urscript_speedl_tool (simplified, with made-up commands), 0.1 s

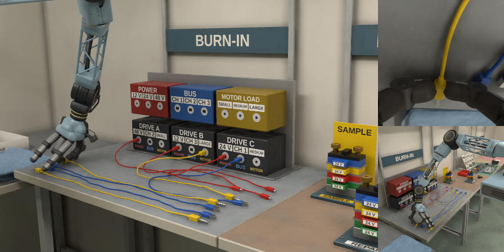R -467 470 1723, -36 92 12, -50 -9 -86, 7, tips 0 -18 157, 30 125 157, 0 13 159, -30 126 155. Camera 1330, -1 20 98, 100 3 0

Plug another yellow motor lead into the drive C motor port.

speedl(in_tool([0.076, -0.053, -0.152, 0.09, -0.08, 0.28]), a=5)
rq_move(255)
set_thumb([0.000, 0.000, 0.000])
set_index([0.000, 0.000, 0.000])
set_middle([0.000, 0.000, 0.000])
set_ring([0.000, 0.000, 0.000])
